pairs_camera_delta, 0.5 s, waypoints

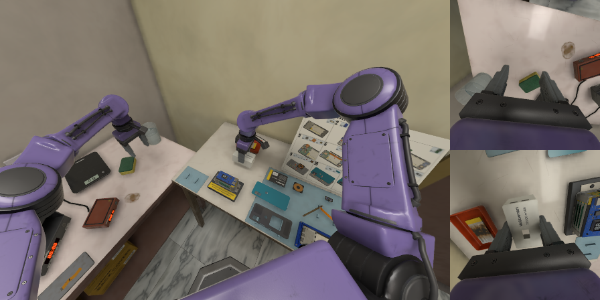R 92 27 725, 1 66 75, -49 66 -57, 55. L -388 -7 677, 0 67 75, -49 65 -58, 65. Base. Head -18 48. Camera 628, 0 -67 -74

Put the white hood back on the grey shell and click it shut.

R: position x=-42 y=+3 z=-82 rotation rx=+1.2 ry=+2.4 rz=-1.8 grip=-9 | L: position x=+0 y=+0 z=+0
